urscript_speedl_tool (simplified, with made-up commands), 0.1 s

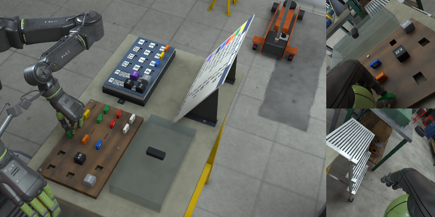R -225 856 493, 0 100 0, 90 0 -45, 96, tips 15 -12 123, 21 106 124, 4 106 125, -13 107 122, -28 104 102. L -222 1104 901, 0 100 0, -93 0 38, 0, tips 15 -33 125, 17 -52 126, 6 -43 68, -10 -40 60, -21 -40 54. Camera 1138, 5 73 68, 100 -7 0

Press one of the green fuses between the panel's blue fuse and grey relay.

right: speedl(in_tool([0.000, 0.000, 0.000, 0.00, 0.00, 0.00]), a=5)
right: rq_move(0)
right: set_thumb([0.000, 0.000, 0.000])
right: set_index([0.000, 0.000, 0.000])
right: set_middle([0.000, 0.000, 0.000])
right: set_ring([0.000, 0.000, 0.000])
right: set_little([0.000, 0.000, 0.000])
left: speedl(in_tool([-0.038, -0.017, -0.152, 0.00, 0.00, 0.00]), a=5)
left: rq_move(255)
left: set_thumb([0.000, 0.000, 0.000])
left: set_index([0.000, 0.000, 0.000])
left: set_middle([0.000, 0.000, -0.014])
left: set_ring([0.001, -0.006, -0.015])
left: set_little([-0.002, -0.004, -0.010])
